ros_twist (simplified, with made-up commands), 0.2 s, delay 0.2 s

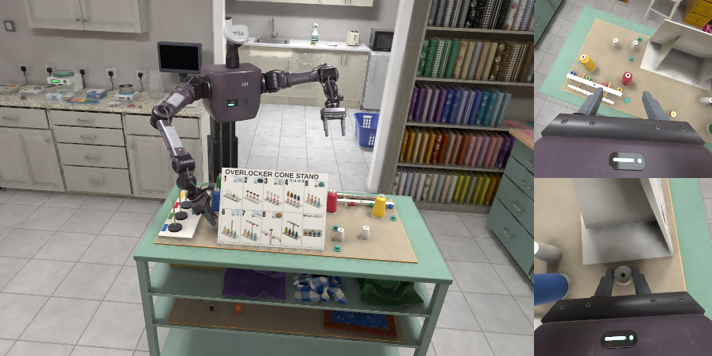R 631 -316 853, 27 46 -85, 86 -50 0, 33. L 604 297 1159, 55 -15 -82, -26 -97 0, 71. Base. Camera 1993 -766 1808, -79 41 -46, 44 90 4

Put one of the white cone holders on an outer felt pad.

right_twist: {linear: {x: 0.000, y: 0.000, z: 0.217}, angular: {x: 0.00, y: 0.00, z: 0.00}}
right_gripper: {position: 0.027}
left_twist: {linear: {x: 0.000, y: 0.000, z: 0.000}, angular: {x: 0.00, y: 0.00, z: 0.00}}
left_gripper: {position: 0.071}
cmd_vel: {linear: {x: 0.000, y: 0.000}, angular: {z: 0.00}}
